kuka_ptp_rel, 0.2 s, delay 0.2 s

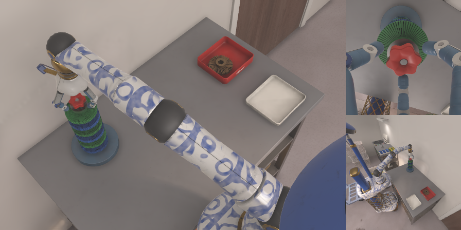R joints -18 56 -22 37 19 81 99, 702 123 286, 12 2 -99, -7 -100 -3, 63, tips 0 -40 147, 34 19 146, -34 20 146. Torso joints 593. Base. Camera -2 368 1232, 41 -36 -84, -70 -71 -3

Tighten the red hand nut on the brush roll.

PTP_REL {A1 0.84, A2 -0.41, A3 2.68, A4 0.18, A5 -2.27, A6 -0.18, A7 -24.45}
GRIP(62.8)
SET_torso({t1 -1.1})
